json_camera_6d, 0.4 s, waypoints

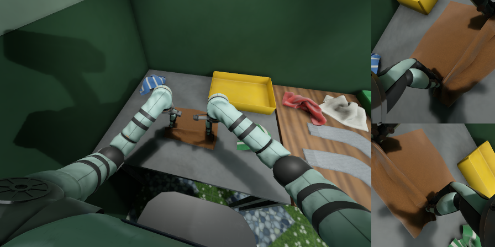R 109 43 652, -2 87 49, 11 -49 87, 0, tips 13 32 105, 18 42 106, 3 38 105. L -68 9 683, -11 86 51, -31 45 -84, 0, tips 12 -35 105, 18 -40 105, 4 -39 106. Base. Head 14 49. Camera 1381, -3 -58 -81
{"right": {"position": [0.109, 0.043, 0.652], "rotation": [-0.994, -0.072, 0.081, 0.106, -0.489, 0.866], "gripper": 0.000, "thumb": [0.013, 0.032, 0.105], "index": [0.018, 0.042, 0.106], "middle": [0.003, 0.038, 0.105]}, "left": {"position": [-0.068, 0.009, 0.683], "rotation": [0.944, 0.252, -0.215, -0.311, 0.452, -0.836], "gripper": 0.000, "thumb": [0.012, -0.035, 0.105], "index": [0.018, -0.040, 0.105], "middle": [0.004, -0.039, 0.106]}, "base": [0.000, 0.000, 0.000], "head": [0.250, 0.848]}

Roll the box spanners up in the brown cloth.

{"right": {"position": [0.114, 0.037, 0.672], "rotation": [-0.994, -0.072, 0.085, 0.107, -0.406, 0.908], "gripper": 0.000, "thumb": [0.018, 0.068, 0.084], "index": [0.015, 0.017, 0.091], "middle": [0.005, 0.027, 0.098]}, "left": {"position": [-0.065, 0.003, 0.702], "rotation": [0.944, 0.252, -0.215, -0.299, 0.370, -0.879], "gripper": 0.000, "thumb": [0.017, -0.072, 0.084], "index": [0.014, -0.016, 0.091], "middle": [0.005, -0.026, 0.098]}, "base": [0.000, 0.000, 0.000], "head": [0.248, 0.848]}
